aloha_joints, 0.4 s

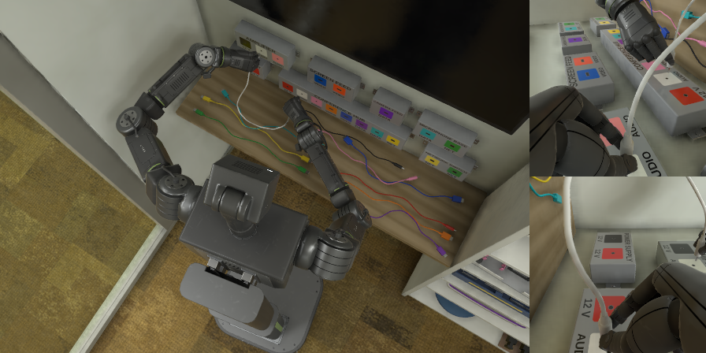R joints 31 8 -52 80 8 -22 -27, 602 85 995, 79 7 -61, 17 93 33, 0, tips 11 30 105, 14 48 107, 5 38 52, -9 36 47, -18 35 43. L joints 56 55 -53 86 107 -48 -107, 631 240 1144, 75 -14 -64, 17 98 0, 1, tips 13 -30 105, 13 -50 106, 5 -38 54, -8 -36 48, -18 -34 44. Torso joints 879. Base. Camera -148 -218 2504, 29 19 -94, 37 -92 -7
[0.982, 0.954, -0.922, 1.493, 1.872, -0.834, -1.868, 0.01, 0.013, -0.030, 0.105, 0.013, -0.050, 0.106, 0.005, -0.038, 0.054, -0.008, -0.036, 0.048, -0.018, -0.034, 0.044, 0.550, 0.143, -0.910, 1.391, 0.137, -0.390, -0.467, 0.00, 0.011, 0.030, 0.105, 0.014, 0.048, 0.107, 0.005, 0.038, 0.052, -0.009, 0.036, 0.047, -0.018, 0.035, 0.043, 0.879, 0.000, 0.000, 0.000]

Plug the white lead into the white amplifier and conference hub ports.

[1.035, 0.906, -0.937, 1.413, 1.862, -0.907, -1.855, 0.00, 0.014, -0.040, 0.102, 0.014, -0.041, 0.104, 0.005, -0.038, 0.054, -0.008, -0.036, 0.048, -0.018, -0.034, 0.044, 0.587, 0.136, -0.918, 1.349, 0.175, -0.386, -0.462, 0.00, 0.015, 0.048, 0.099, 0.017, 0.028, 0.099, 0.005, 0.038, 0.052, -0.009, 0.036, 0.047, -0.018, 0.035, 0.042, 0.879, 0.000, 0.000, 0.000]
